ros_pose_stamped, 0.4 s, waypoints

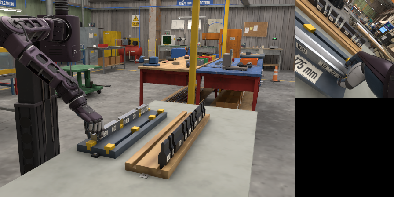R 344 -467 51, 2 2 -100, 95 -30 1, 20, tips 12 17 104, 12 60 106, 5 38 53, -9 36 48, -18 35 43. Base. Camera 626 -1378 404, -10 97 -22, 99 11 2
pose: {position: {x: 0.3435, y: -0.4669, z: 0.0510}, orientation: {x: -0.806, y: -0.591, z: -0.014, w: 0.001}}
gripper: {position: 0.0196}
thumb: {thumb_x: 0.0119, thumb_y: 0.0168, thumb_z: 0.1039}
index: {index_x: 0.0124, index_y: 0.0598, index_z: 0.1058}
middle: {middle_x: 0.0050, middle_y: 0.0380, middle_z: 0.0528}
ring: {ring_x: -0.0086, ring_y: 0.0357, ring_z: 0.0475}
little: {little_x: -0.0183, little_y: 0.0352, little_z: 0.0433}
base: {forward: 0.0000, left: 0.0000, turn_left: 0.000}

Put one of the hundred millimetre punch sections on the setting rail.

pose: {position: {x: 0.3459, y: -0.4651, z: 0.0890}, orientation: {x: -0.807, y: -0.591, z: -0.014, w: 0.001}}
gripper: {position: 0.0251}
thumb: {thumb_x: 0.0119, thumb_y: 0.0138, thumb_z: 0.1039}
index: {index_x: 0.0124, index_y: 0.0648, index_z: 0.1048}
middle: {middle_x: 0.0050, middle_y: 0.0369, middle_z: 0.0616}
ring: {ring_x: -0.0085, ring_y: 0.0335, ring_z: 0.0552}
little: {little_x: -0.0174, little_y: 0.0329, little_z: 0.0485}
base: {forward: 0.0000, left: -0.0002, turn_left: 0.000}
